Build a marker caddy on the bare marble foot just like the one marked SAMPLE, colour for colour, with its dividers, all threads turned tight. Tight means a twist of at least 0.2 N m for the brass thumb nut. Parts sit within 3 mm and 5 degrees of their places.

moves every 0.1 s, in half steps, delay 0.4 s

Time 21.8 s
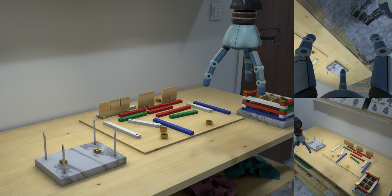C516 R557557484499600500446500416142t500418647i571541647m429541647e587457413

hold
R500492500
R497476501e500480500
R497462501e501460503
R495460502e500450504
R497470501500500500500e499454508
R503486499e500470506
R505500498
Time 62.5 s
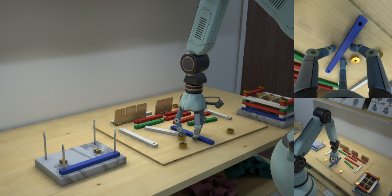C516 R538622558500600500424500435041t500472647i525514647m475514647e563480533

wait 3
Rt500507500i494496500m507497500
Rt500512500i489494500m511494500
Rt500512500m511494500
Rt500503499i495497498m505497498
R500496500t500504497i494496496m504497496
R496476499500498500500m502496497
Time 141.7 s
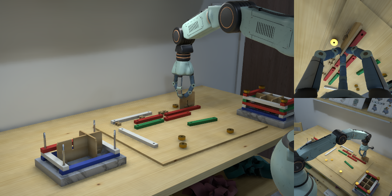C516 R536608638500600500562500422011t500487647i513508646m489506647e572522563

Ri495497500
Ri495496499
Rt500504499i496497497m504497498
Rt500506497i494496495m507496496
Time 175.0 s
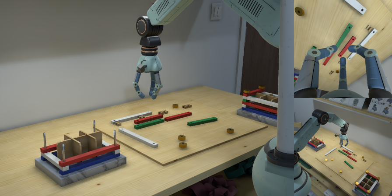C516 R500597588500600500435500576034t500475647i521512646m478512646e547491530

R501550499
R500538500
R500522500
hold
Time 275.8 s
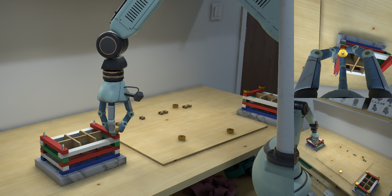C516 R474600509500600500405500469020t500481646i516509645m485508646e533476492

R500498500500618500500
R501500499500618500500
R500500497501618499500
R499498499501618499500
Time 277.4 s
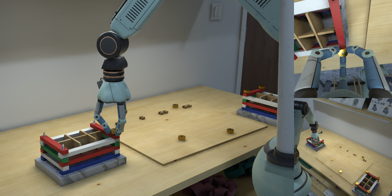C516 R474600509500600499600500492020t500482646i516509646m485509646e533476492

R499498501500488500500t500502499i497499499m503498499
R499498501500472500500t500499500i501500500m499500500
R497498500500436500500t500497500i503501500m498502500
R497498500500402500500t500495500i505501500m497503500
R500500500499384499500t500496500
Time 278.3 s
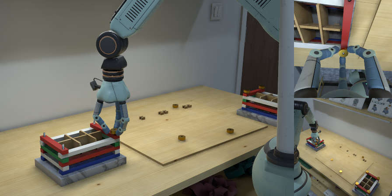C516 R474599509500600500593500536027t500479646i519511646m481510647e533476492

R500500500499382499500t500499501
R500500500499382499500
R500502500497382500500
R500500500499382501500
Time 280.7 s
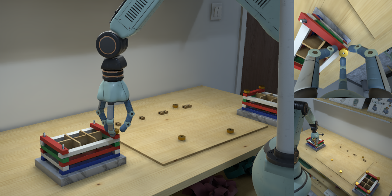C516 R474599509500600500585500448033t500475647i522512646m478512646e533476492

R501500499500502500500i491495501m509495501
R501502499500506500500t500506500i491495500m509495500
R500502500500514500500t500506500i495497500m505497500
R500502500500528500500t500505498i494497497m505497497
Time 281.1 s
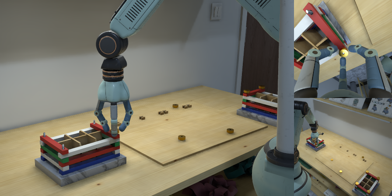C516 R474599509500600500590500457032t500476647i521512646m479512646e533476492

R500502500500564500500t500511494i485492491m514492491
R500502500501598501500t500517490i477488485m522487485
R500500500501612501500i478489486m520487487
R500500500500614500500t500518491i476488485m522486486
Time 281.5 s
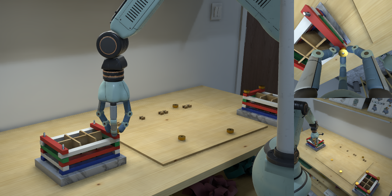C516 R474599509500600500587500450022t500481648i517509648m484510648e533476492

R500500500500614500500m522486485
R500500500501618499500t500518490i476488485
R500500500501618499500m522485485
R500500500500614500500
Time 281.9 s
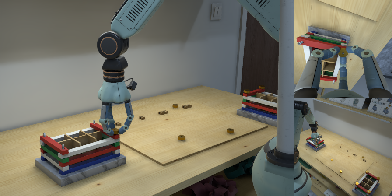C516 R474600509500600500532500405019t500483646i516508646m485509646e533476492

R500500500500614500500
R500500500500616500500
R500500500500618500500
R500500500500612500500
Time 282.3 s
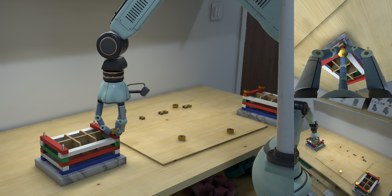C516 R474600509500600500447500415019t500483646i516508646m485509646e533476492

R499500499500590500500
R499500499501566499500
R500500500501554499500t500516492i478491487m519487488
R500500500501552501500t500518491i476490486m521486486
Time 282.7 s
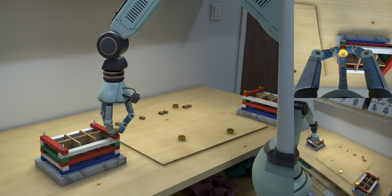C516 R474600509500600500401500486019t500483646i516508646m485509646e533476493

R500500500501552501500t500516492i478491487m519487488
R499498499500552500500t500513494i482493491m515489491
R499500499500552500500
R500500500500552500500
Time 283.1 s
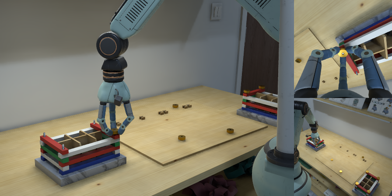C516 R474600509500600500409500541019t500482646i516508646m485509646e533476492

R500500500500552500500t500515493i480491489m518487489
R500500500500552500500t500513494i482492491m516489491
R500500500500552500500
R500500500500548500500t500515493i480492489m518487489
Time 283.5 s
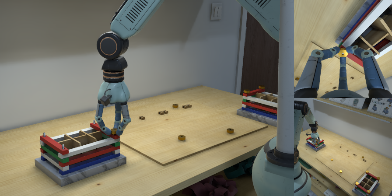C516 R474600509500600500432500573019t500482646i516508646m485509646e533476492

R499500499500536500500t500517492i477491487m520485487
R499500499500524500500t500519490i474490484m522484485
R500500500500498500500m521483485
R500500500500490500500i473492484
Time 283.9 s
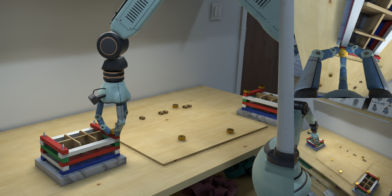C516 R474600509500600500460500592019t500482646i516508647m485510646e533476492

Rm521482485
hold
hold
hold
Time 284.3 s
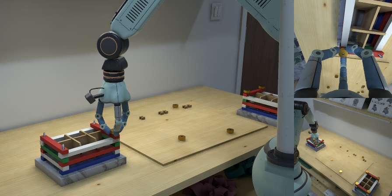C516 R474600509500600500469500595019t500483646i516507646m485510646e533476492

R500500500500508500500
R500500500500518500500
R500500500500522500500i473493485
R500500500501522499500
R500500500501524499500i471495484
R500500500500524500500i473493484m520481485
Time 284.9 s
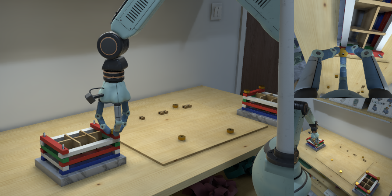C516 R474600509500600500474500597019t500483646i517506646m485510646e533476493

R500500500500522500500
R500500500500522500500
R500500500500524500500
R500500500500524500500
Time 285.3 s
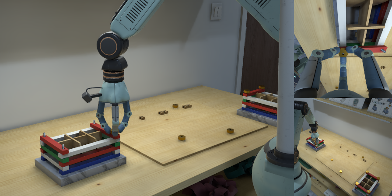C516 R474600509500600500489500599019t500483646i516508646m485510646e533476492

R500500500500522500500
R500500500500522500500
R500500500500524500500
R500500500500524500500
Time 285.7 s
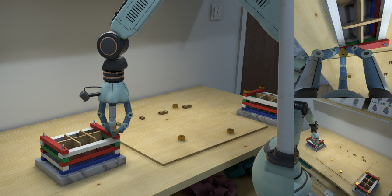C516 R474600509500600500506500600019t500483646i515509646m485509646e533476492

R500500500500524500500
R500500500500522500500
R500500500500522500500
R500500500500524500500
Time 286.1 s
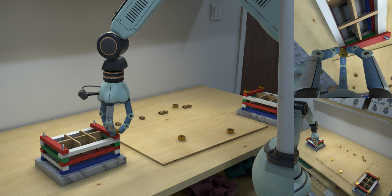C516 R474600509500600500523500597019t500483646i515508646m485509646e533476492

R500500500500524500500
R500500500501524499500
R500500500501524499500
R500500500500522500500
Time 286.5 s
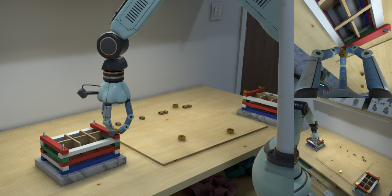C516 R474600509500600500540500591019t500483646i515508646m485509646e533476493

R500500500500518500500
R500500500500512500500i473493485
R500500500500510500500
R500500500500510500500
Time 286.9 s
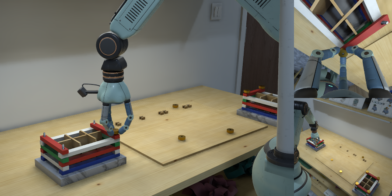C516 R474600509501600500554500584019t500483646i515508646m485509646e533476492

R500500500500508500500
R500500500500508500500i473494485m520480484
R500500500500508500500
R500500500500508500500
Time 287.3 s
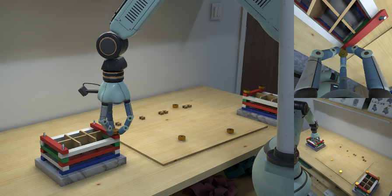C516 R474600509501600500561500579019t500483646i516508646m485510646e533476492

R500500500500510500500
R500500500500510500500
R500500500500508500500
R500500500500508500500
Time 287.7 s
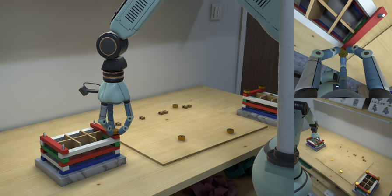C516 R474600509500600500565500576019t500483646i515508646m485509646e533476492

R500500500500508500500
hold
hold
hold
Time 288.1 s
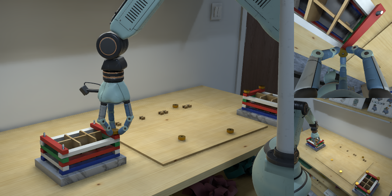C516 R474600509500600500569500572019t500483646i515508646m485509646e533476492

hold
R500500500500504500500
R500500500500512500500
R500500500500520500500
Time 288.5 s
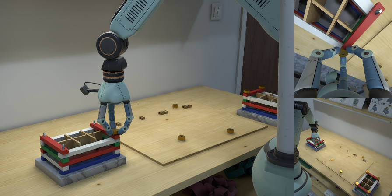C516 R474600509500600500571500571019t500483646i515508646m485509646e533476492

R500500500501524501500
R500500500501524501500
R500500500500524500500
R500500500500524500500
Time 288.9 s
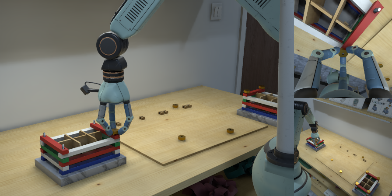C516 R474600509500600500574500567019t500483646i515508646m485509646e533476492

R501500499500524500500
R501500499500524500500i476491486
R500500500500524500500
R501500499500524500500
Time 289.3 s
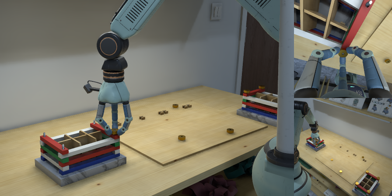C516 R474600509500600500585500553019t500483646i514510646m484508646e533476492

R501500499500522500500
R500500500500522500500
R500500500500524500500
R500500500500522500500
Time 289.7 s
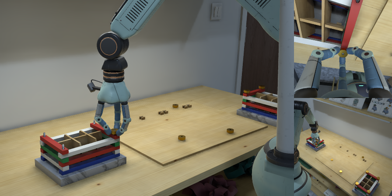C516 R474600509500600500594500535019t500483646i514511646m484508646e533476492

R500500500500494500500
hold
hold
hold
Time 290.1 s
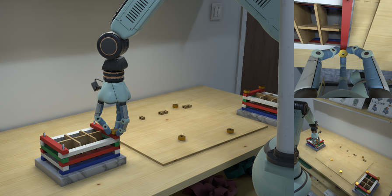C516 R474600509500600500598500522019t500483646i515509646m485509646e533476492

Ri475491486
Rt500513494i483494492m514488491
Rt500503499i496498499m503497499
Rt500498500i501501500m499501500
Rt500496500i503502500m497501500
Rt500494499i505504499m494503499
Rt500492500i507505500m492503500
Rt500494500i506503500
Ri503501500m497501500
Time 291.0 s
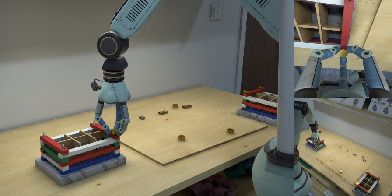C516 R474600509500600500596500527023t500481647i517510647m484511647e533476492

hold
hold
R500492500
R500472500
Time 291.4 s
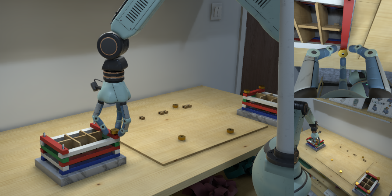C516 R474600509500600500596500526038t500473646i523514647m477513647e533476492

R510458507500494500500
R539462523500476500500
R566476538500456500500
R585492551500444500500
R596506556499438499500
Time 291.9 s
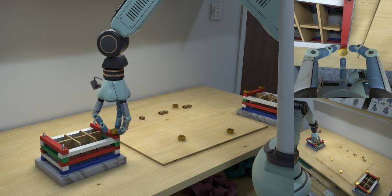C516 R474597509500600500596500526038t500473646i523514646m477513646e534475492

R597514557499438499500
R599516559501436499500
R597518557501436499500
R597520557500436500500
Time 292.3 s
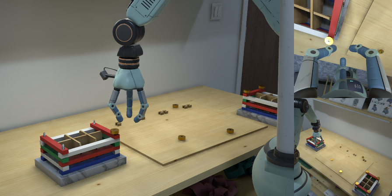C516 R490592518499600500581501558038t500473646i523514646m477513646e546466496

R597522557500436500500
R596520556501436499500
R597520557501434499500
R596520559501434499500
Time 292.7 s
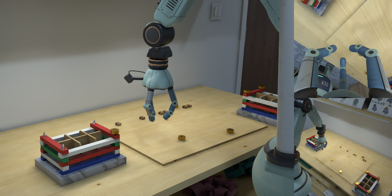C516 R509595529499600500550500586038t500473646i523514646m477513646e553464501

R597522557501436499500
R595522557501436499500
R595522555500438497500
R590522553501440499500
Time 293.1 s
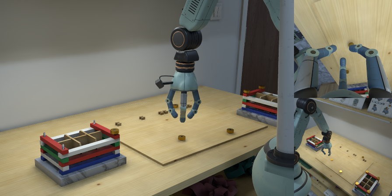C516 R533601544499600500498500600038t500473646i523514646m477513646e563464511

R585524551501444499500
R579528548501448499500
R569530544501454499500
R557534536501460499500
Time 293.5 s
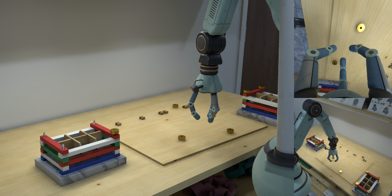C516 R551605555499600500457500590038t500473646i523514646m477513646e569466519

R537534522500474500500
R520528511500486500500
R507514504
hold
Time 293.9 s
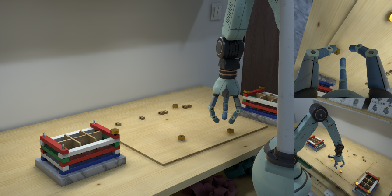C516 R569611565499600500426500567038t500473646i523514646m477513646e577470528

R499500499
hold
R499502501
R500504506
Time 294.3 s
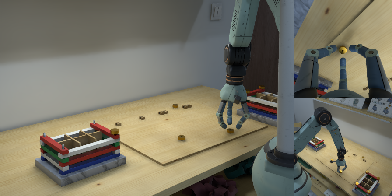C516 R574616568499600500418499557038t500473646i523514646m477513646e579475533

R502506507
R503506508
R503508506500500497500
R500510503
